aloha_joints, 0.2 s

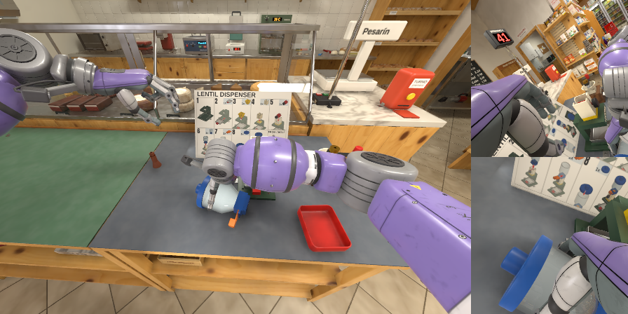R joints 100 15 -87 97 -128 87 -77, 487 60 53, -25 22 -94, 91 -29 -30, 96, tips 15 -8 124, 21 106 124, 4 101 126, -12 102 121. L joints 107 64 -63 95 127 -55 -42, 544 175 320, 19 -43 -88, -36 80 -47, 43, tips 15 -18 124, 24 -76 126, 7 -76 125, -10 -41 66. Torso joints 409. Base. Head 0 41. Camera 178 0 497, 75 0 -66, 0 -100 0
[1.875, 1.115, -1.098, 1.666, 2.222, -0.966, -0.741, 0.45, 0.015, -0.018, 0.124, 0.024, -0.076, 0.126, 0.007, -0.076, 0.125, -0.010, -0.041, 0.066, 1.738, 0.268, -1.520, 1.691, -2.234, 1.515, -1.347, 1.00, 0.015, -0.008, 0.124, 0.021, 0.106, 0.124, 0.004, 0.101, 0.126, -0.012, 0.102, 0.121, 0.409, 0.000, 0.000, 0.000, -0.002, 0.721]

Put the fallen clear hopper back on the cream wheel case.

[1.875, 1.116, -1.098, 1.667, 2.222, -0.965, -0.741, 0.46, 0.015, -0.017, 0.124, 0.024, -0.076, 0.126, 0.007, -0.076, 0.125, -0.010, -0.041, 0.065, 1.746, 0.270, -1.456, 1.610, -2.077, 1.506, -1.453, 0.85, 0.015, 0.016, 0.128, 0.021, 0.093, 0.127, 0.004, 0.092, 0.126, -0.012, 0.095, 0.122, 0.409, 0.000, 0.000, 0.000, -0.002, 0.720]
